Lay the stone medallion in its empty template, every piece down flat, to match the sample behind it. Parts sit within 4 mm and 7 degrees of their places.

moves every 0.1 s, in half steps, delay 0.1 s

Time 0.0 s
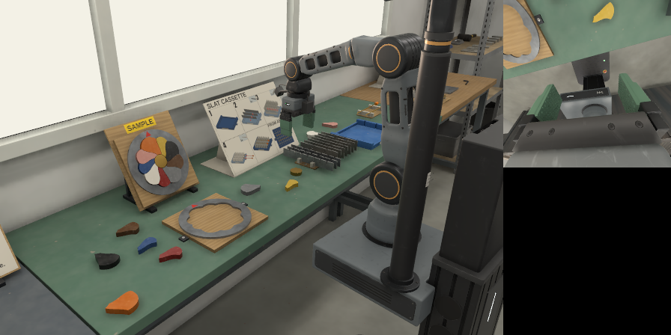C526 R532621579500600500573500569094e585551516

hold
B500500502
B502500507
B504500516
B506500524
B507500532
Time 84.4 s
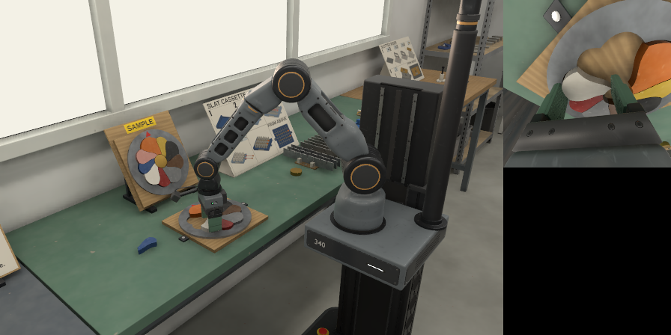C526 R465680537500600500466500594072e522568530

R500504500
hold
hold
hold
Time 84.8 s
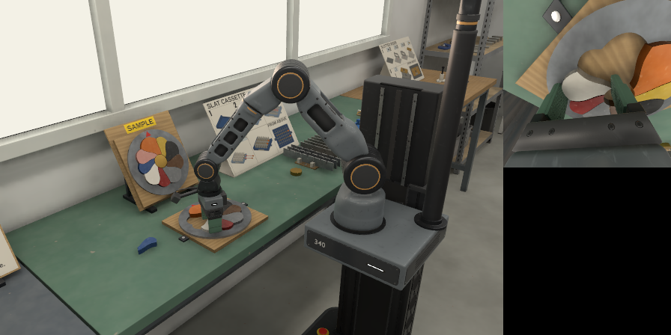C526 R465680537500600500466500594072e522568530

R500500500500500500510
R500500500500500500506
hold
hold
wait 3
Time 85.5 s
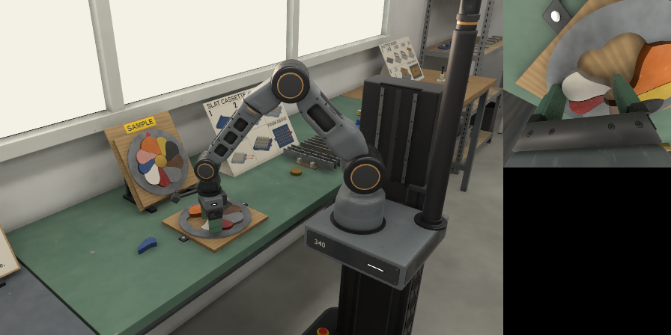C526 R465680537500600500466500594078e522568530

hold
R500486500
R497474497500502500508
R482466491500510500500
R460468483500522500500
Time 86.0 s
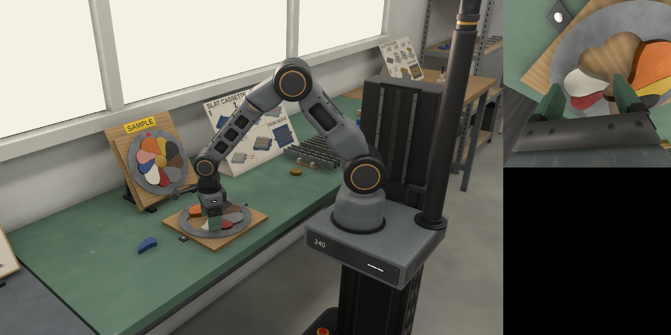C526 R465677536501600500467500595078e523567530

R428480469500540500500
R399492456499556498500
R383500449499568498500
R376502447498572501500
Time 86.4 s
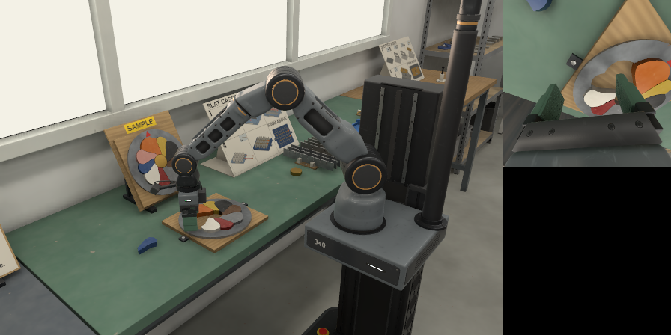C526 R445673528502600500506500600086e514576526

R379502447500570503500
R386502449500566503500
R410508460498552501500
R440516474498534501500
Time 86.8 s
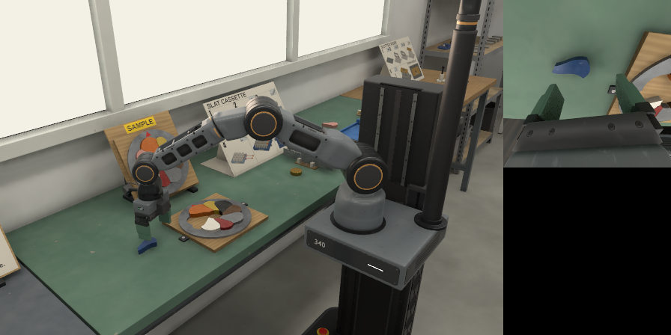C526 R422674517501600500550500587086e501595522

R470520489498518501500
R489520496
R497512500
R500506500
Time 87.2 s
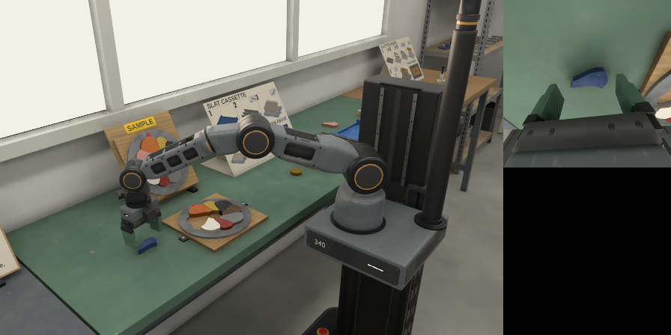C526 R418677516501600499557500582086e498602521

hold
hold
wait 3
R500508500
R500516500
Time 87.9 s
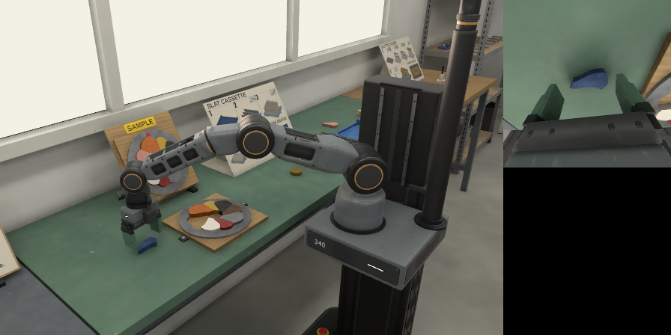C526 R418678516500600499556500583086e498602521

R500522500
R500522500
R500518500
R500512500500498500465
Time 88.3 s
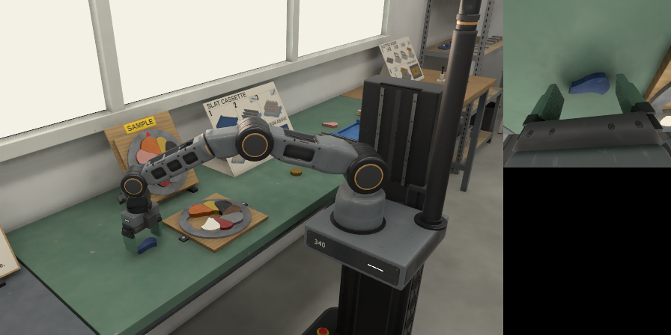C526 R418682516501600499556500583086e498604521

hold
hold
R500500500
hold
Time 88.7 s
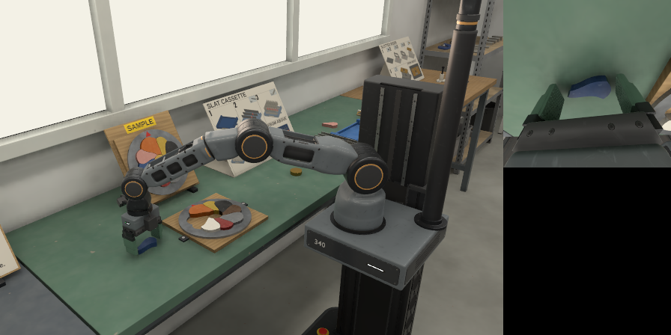C526 R418683516501600499556500583078e497605521

hold
hold
hold
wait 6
R499488498
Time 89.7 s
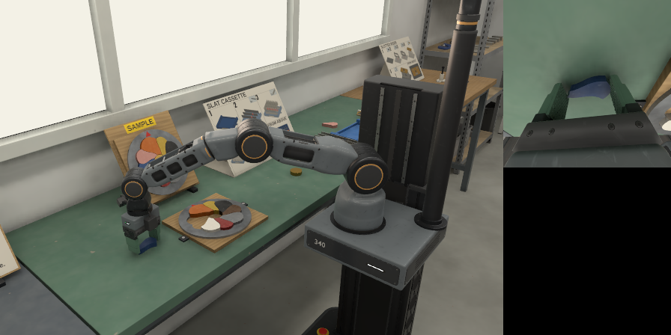C526 R418683516501600499556500583069e497605521

R500474500
R504450502500492500500
R509436505500482500500
R519448510501458502500
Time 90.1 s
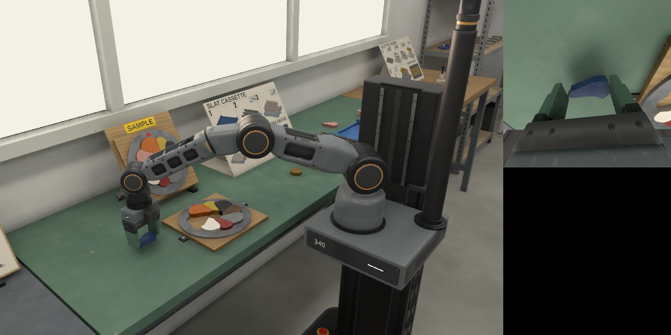C526 R418676516500600499552501585069e498602521

R530474517502434499500
R536492522502416499500
R540496524502410499500
R543498524500406500500
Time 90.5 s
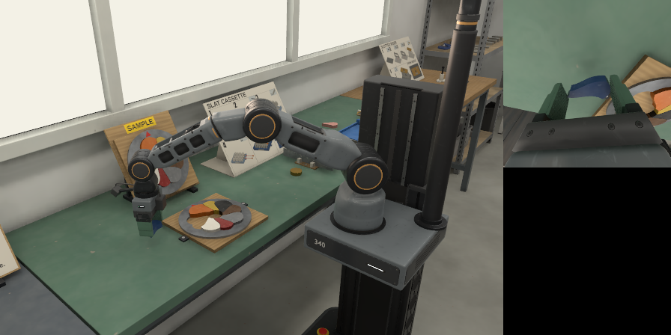C526 R424671520500600500505500600069e503592522

R542498525500406500500
R542500525502406499500
R540500524502406499500
R542500523502404499500
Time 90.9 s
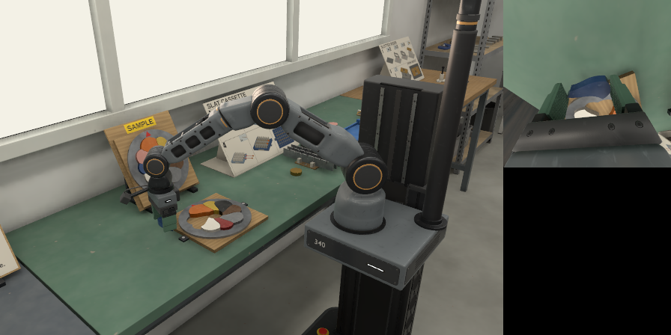C526 R433671525500600500441500581069e508583525

R540498524500404500500
R542498525500406500500
R542500525502406499500
R542500523502406499500
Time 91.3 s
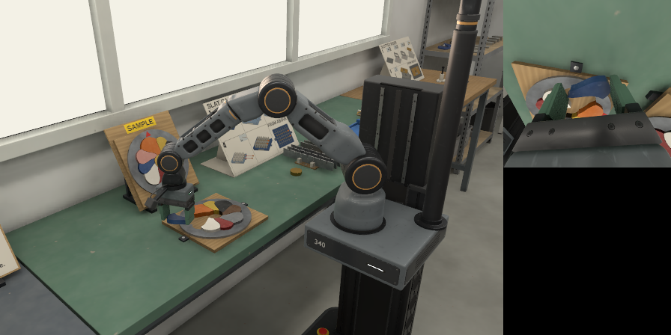C526 R442671530500600500403500525069e513577527

R540498524500406500500
R542498525500404500500
R542500525500404500500
R540500524502408499500
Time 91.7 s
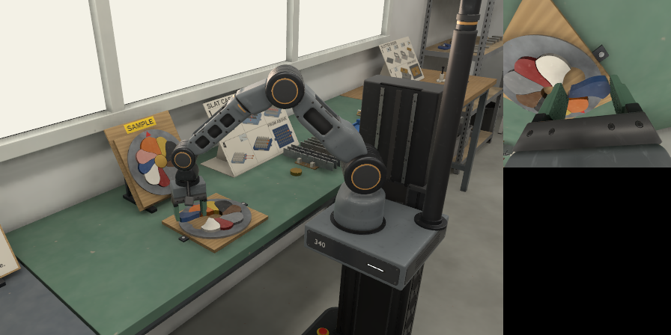C526 R452671536500600500413500450069e519570530

R538500521503414500500
R528508516500434500500
R519516510500456500500
R509522505500478500500
